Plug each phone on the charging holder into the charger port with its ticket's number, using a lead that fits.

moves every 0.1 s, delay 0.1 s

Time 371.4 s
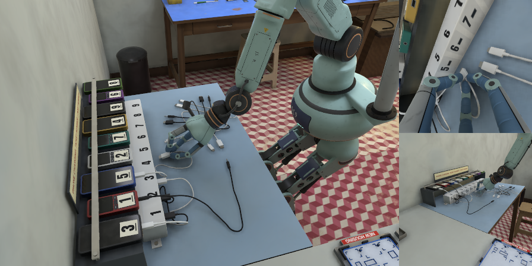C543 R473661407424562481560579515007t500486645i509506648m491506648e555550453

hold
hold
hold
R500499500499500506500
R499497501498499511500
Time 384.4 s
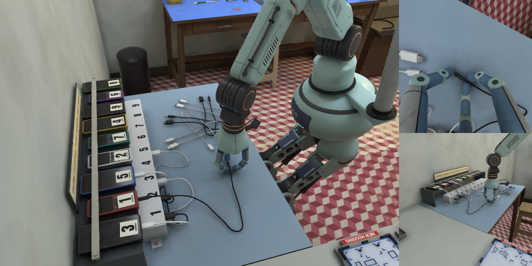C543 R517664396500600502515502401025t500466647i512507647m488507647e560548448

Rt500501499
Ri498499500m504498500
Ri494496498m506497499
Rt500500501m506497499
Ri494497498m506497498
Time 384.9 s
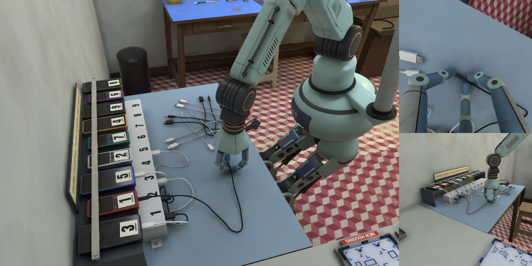C543 R517665396500600502515501401022t500467646i510506647m490506647e560548448

Rt500500501i494497498m507496497
Ri493498499m508496497
Rt500501500i493498498m509496496
Rt500503500i491498497m510496495
Rt500504499i488497494m511496494
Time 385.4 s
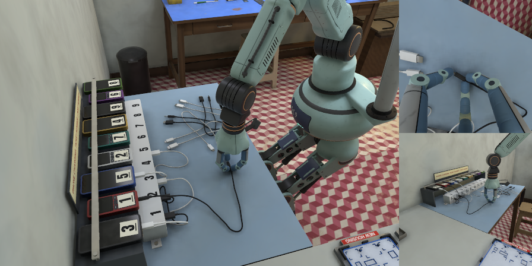C543 R517665396500600502515502401020t500465647i509504648m492504647e560548448

Rt500504498i488498494m512497494
hold
hold
hold
R500499499502500500500
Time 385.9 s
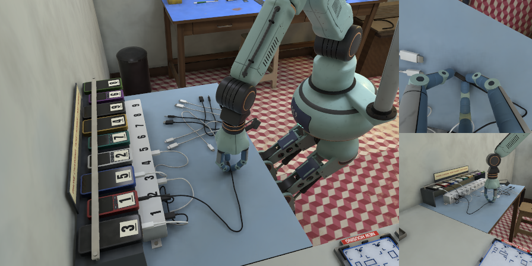C543 R517664396500600502515502401018t500468646i508504647m492504647e560548448

R500496498506500501500
R501494497511500502500t500497501i496499497m504499497
R501494496516500502500i495499496m506499496
R500496495518500502500i493500496m508500496
R500496495518500503500i489499495m511500495
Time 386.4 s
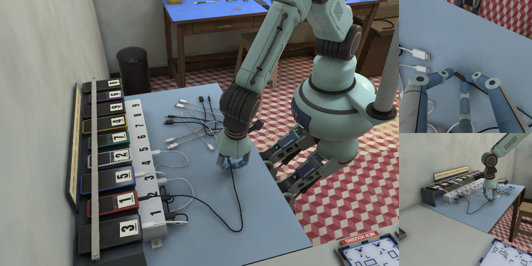C543 R517662395498598520515521403019t500466646i509503646m492503646e561552443

R500497496518499503500i488500495m512500495
R501498497519499503500i488501495m512500495
R500500497519500502500
R500500496518500502500
R500500497517500503500
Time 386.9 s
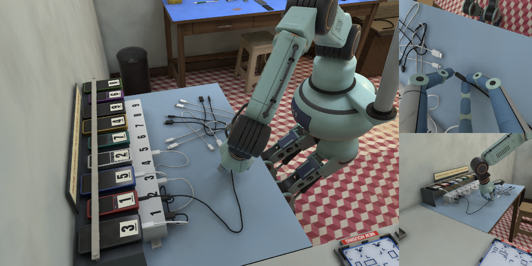C543 R517660394493585552513552416019t500466646i508505646m492505646e561565429

R501500498514500502500
R501500499508500501500
hold
hold
hold
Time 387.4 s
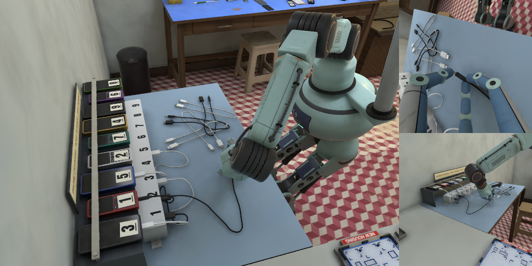C543 R517660394490575565511566426020t500466646i508505646m492505646e562577422

Rt500508500i496497498m504497498
Rt500505502i493495497m506496497
Rt500505502m508495496
Rt500505502i491497497m509496496
Rt500505502i489498495m511498495
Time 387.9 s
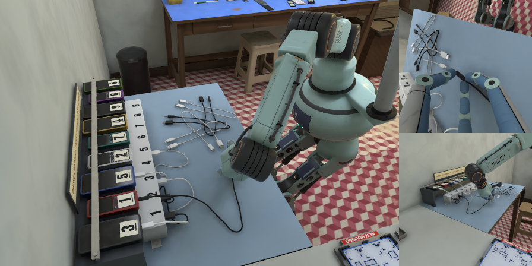C543 R517660394490575565511566425015t500471648i509502647m492502646e562577422

Rt500506502i487500494m512500495
Rt500507501i486501494m514502494
hold
hold
hold
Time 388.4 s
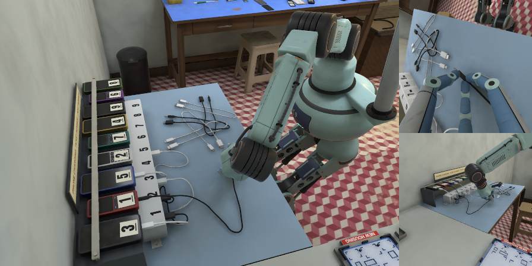C543 R517660394490575565511566425010t500479651i508505647m492504647e562576422

Rt500508496
hold
Rt500508495
Rt500507495
Rt500507495
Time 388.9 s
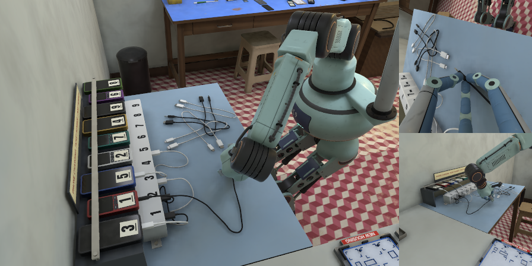C543 R517660394490575565511566425005t500487646i508505648m492505647e562576422

Rt500504497
hold
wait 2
R494484499499494504500
R487467499497486507500
R481459499496478510500
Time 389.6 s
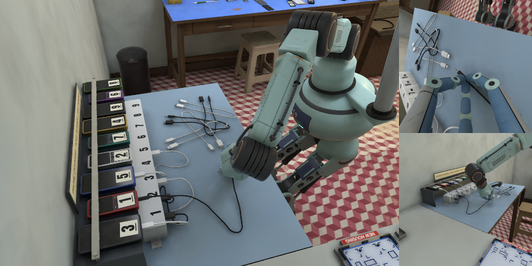C543 R516657394486575564512566426002t500491643i508505648m492505647e562574423

R474460498497471512500
R471467497500468511500
R470475497502467510500
R468482497504466509500
R466487498506466508500
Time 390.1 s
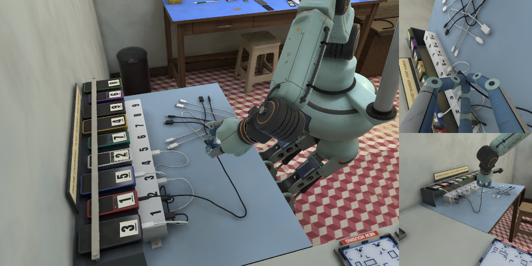C543 R501638392444571544537568436002t500491643i508506648m492505647e569553433

R464492498507466507500
R462497497509466506500
R459502497510467505500
R457507496511467504500
R459512496511472503500
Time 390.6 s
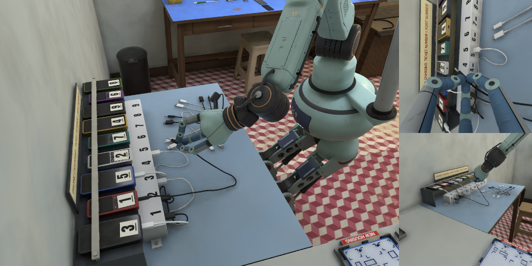C543 R480634388420559509556580477002t500492643i508506648m492505647e567547443

R463515496509478503500
R477511497505487502500
R492504500
hold
R499500500
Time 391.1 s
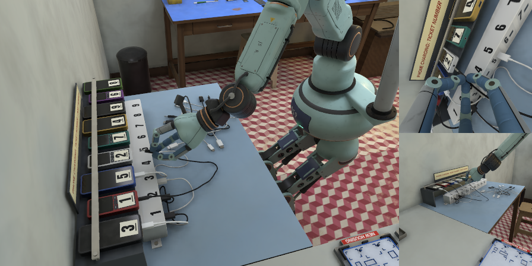C543 R466639386417555490555583507002t500492643i508506648m492505647e560550446

hold
hold
hold
hold
R497500500501497494500
R494499500503494489500
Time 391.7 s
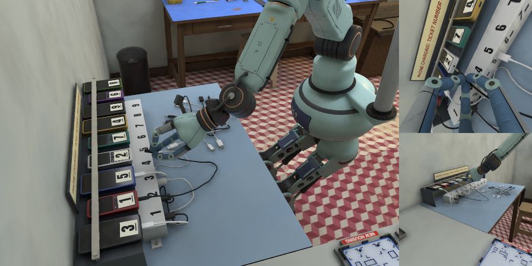C543 R466639386417555490555583506002t500492643i508506648m492505647e560550446

R492498500503493487500
R492498500502493487500
R492497499502493487500
R493498499502493488500
R496499499501495492500
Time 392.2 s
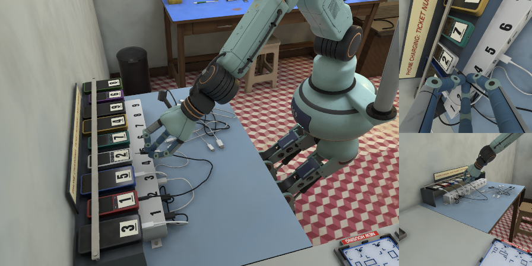C543 R462639386433573485571568518002t500492643i508506648m492505647e557550449

hold
hold
hold
hold
R500501500
R500502499
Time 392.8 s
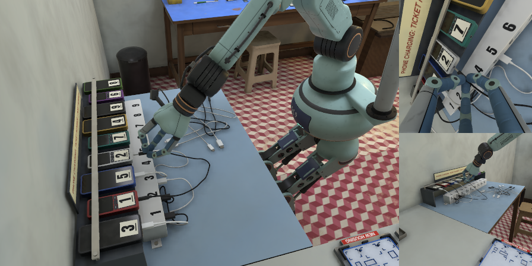C543 R462639386439578483575563522002t500492643i508506648m492505647e555551450

R499501499
R498500499
R497500500
R496500499
hold
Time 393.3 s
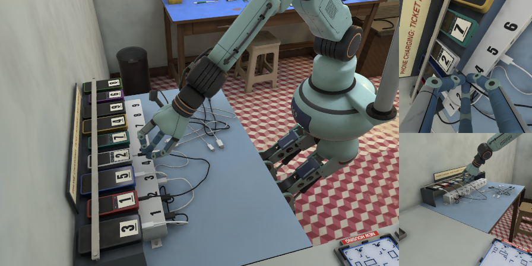C543 R461639385439578483575563521002t500492643i508506648m492505647e555551450

hold
hold
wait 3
R498500500
R496499500
R495499499
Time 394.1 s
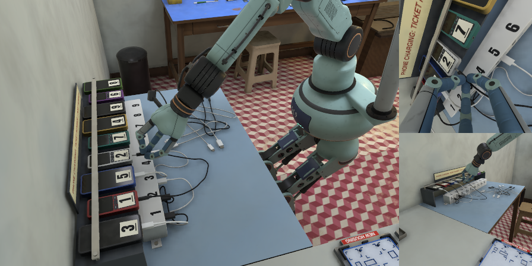C543 R460639385439578483575563522003t500492643i508506648m492506647e555552449

R495499499t500494504
Ri488496494
Rm512496494
hold
hold
R498501501499500507500
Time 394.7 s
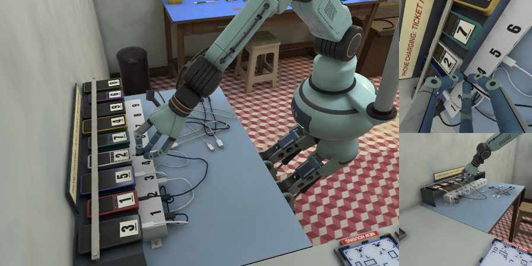C543 R459638385440578483575563522008t500486646i509508648m492508647e554552449

R499503501497500513500
R502503500496500515500
R502503500496500515500
R502503501496500515500
R502503501495500516500
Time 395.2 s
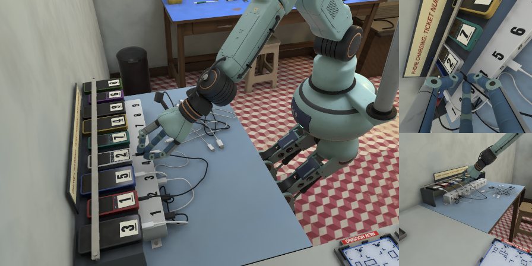C543 R459639385425563480560578518008t500486646i509507648m492507647e556550449

R502503500495499516500
R502502500496499516500
R502502500496500516500
R502502500496500516500
R502502500495500516500
